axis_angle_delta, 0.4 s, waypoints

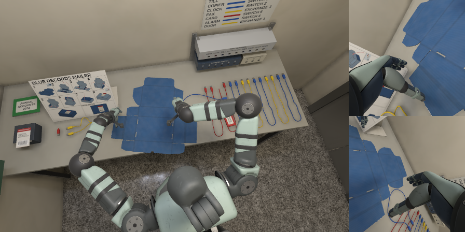R 493 -106 1099, -4 -9 -99, 100 3 -4, 81, tips 13 -10 103, 18 89 104, 3 90 105, -11 90 102. L 624 225 940, -10 5 -99, -89 44 11, 81, tips 13 10 103, 18 -89 104, 3 -90 105, -11 -90 102. Base. Camera 117 47 2084, 33 -12 -94, -34 -94 0

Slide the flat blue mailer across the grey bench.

right position: 4.7 -3.7 -13.3; rotation: -0.91 0.32 0.25 5.7
left position: 0.0 0.0 0.0
base: 0.0 0.0 0.0
